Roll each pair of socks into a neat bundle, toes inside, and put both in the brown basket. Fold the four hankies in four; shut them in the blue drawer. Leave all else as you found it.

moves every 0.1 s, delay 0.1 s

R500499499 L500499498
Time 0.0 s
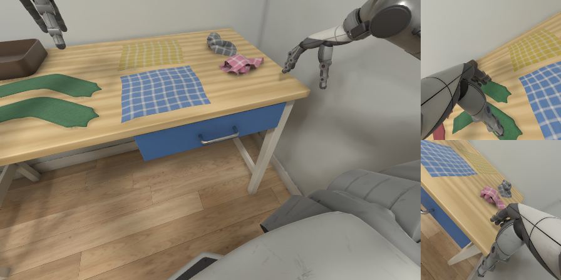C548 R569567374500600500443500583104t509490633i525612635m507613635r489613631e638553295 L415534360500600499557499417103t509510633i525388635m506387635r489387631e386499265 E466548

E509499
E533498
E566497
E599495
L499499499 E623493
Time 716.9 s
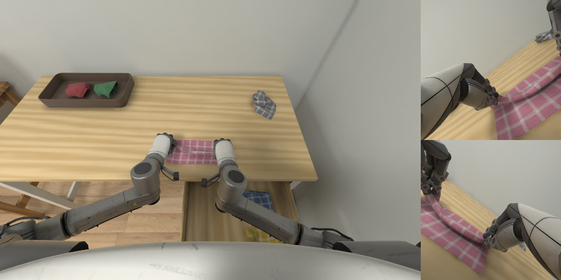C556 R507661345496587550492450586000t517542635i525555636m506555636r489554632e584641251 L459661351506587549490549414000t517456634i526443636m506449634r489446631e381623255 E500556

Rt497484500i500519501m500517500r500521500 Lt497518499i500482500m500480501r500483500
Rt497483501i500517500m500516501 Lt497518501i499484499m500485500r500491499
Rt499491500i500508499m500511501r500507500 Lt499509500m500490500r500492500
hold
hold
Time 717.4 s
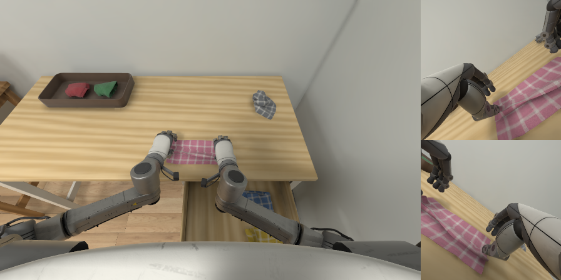C556 R507661345496587550492450586033t515526634i525575635m506575636r489576632e584641251 L459661351506587549490549414033t515474634i525425635m507425635r489426631e381623255 E500556

hold
Li500501500
hold
Lt500499500
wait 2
R500500498 L501500498
R500502497499500500500 L500502497499500500500
R501503494497500500500 L500504495497500500500
R501505492495500500500 L500505492496500500500
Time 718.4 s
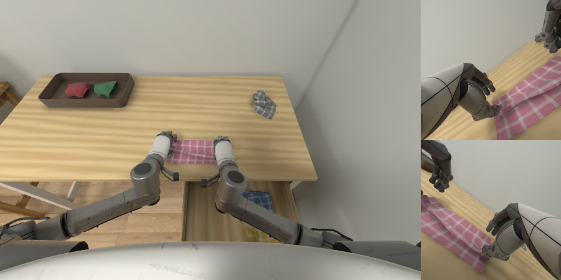C556 R507662344496588548492452587033t515526634i525575635m506575636r489576632e584641250 L459662349506588547490548413032t515474634i524425635m507425635r489424631e381623254 E500556

R500505491494500500500 L500505489495500501500
R500504491494500499500 L500504488494500501500
R501503491494500499500 L500503489493500501500e495495504
R501503491493500499500 L500503489493500501500e496495505
R500502491493500500500 L501502489494500501500e497496503
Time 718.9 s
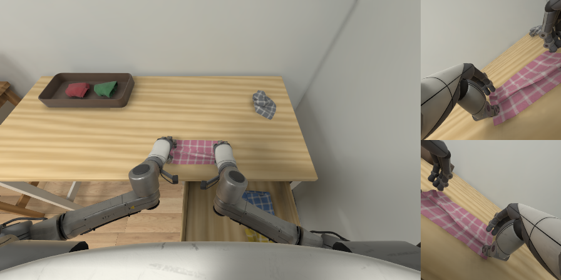C556 R507665339497593537492463592033t515526634i525575635m506575636r489576632e583641249 L458665344505593537489537408032t515474634i524425635m507425635r489424631e379622255 E500556

R500501491494500500500 L501501488494500501500e497497502
R501500490495500499500 L501499487495500500500
R501499489496500499500 L501499487496500500500
R500499488497500500500 L500499487497500501500
R500499488498500500500 L500499487497500501500
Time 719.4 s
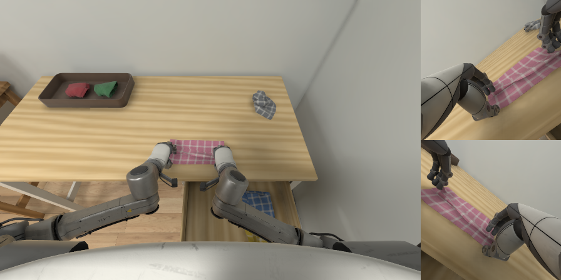C556 R507665333497596529492471595033t515526634i525575635m506575636r489576632e583642247 L458665337504596529489529405032t515474634i524425635m507425635r489424631e377621253 E500556

R501499489498500500500 L501499487497500500500
R501499489497500500500 L501499487498500500500
R501499490497500500500 L501499488498500501500
R500499492e501500500 L500500491498500501500
R500500494 L500499495
